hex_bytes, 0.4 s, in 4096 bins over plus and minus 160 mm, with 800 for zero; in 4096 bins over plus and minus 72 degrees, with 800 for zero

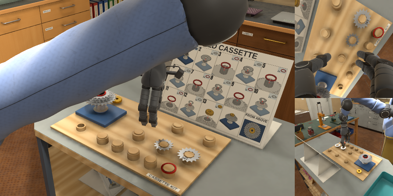R 23 565 918, -1 100 0, -26 0 -97, 75, tips 0 -50 177, 15 48 178, -15 48 178. Base. Camera 691, 0 49 87, 100 -1 0

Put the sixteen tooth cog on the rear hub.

BC79F48FD8007FB63B81D800800800800800800800800800800800800
